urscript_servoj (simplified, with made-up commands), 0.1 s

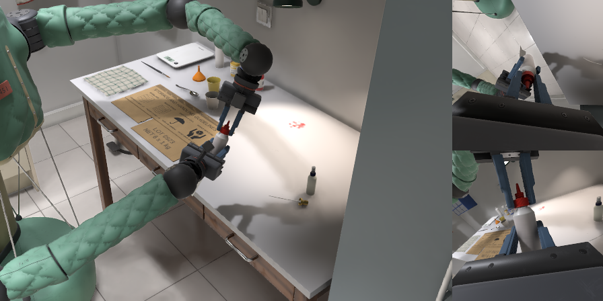R joints 52 44 -51 103 121 -35 140, 828 -73 187, 26 96 -10, 94 -28 -22, 37. L joints 97 21 -90 76 122 -88 -30, 845 -58 239, -32 -33 -89, 94 1 -34, 25. Torso joints 531. Camera 1090 -1217 1014, -17 80 -58, 98 21 1
right: servoj([0.9081, 0.7738, -0.8819, 1.8063, 2.1110, -0.6123, 2.4408])
right: rq_move(169)
left: servoj([1.6924, 0.3636, -1.5650, 1.3265, 2.1237, -1.5421, -0.5308])
left: rq_move(197)
set_torso([0.531])

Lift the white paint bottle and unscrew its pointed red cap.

right: servoj([0.9135, 0.7755, -0.8856, 1.8071, 2.1072, -0.6118, 2.4491])
right: rq_move(178)
left: servoj([1.7376, 0.3609, -1.6378, 1.3222, 2.1830, -1.5086, -0.0944])
left: rq_move(208)
set_torso([0.530])
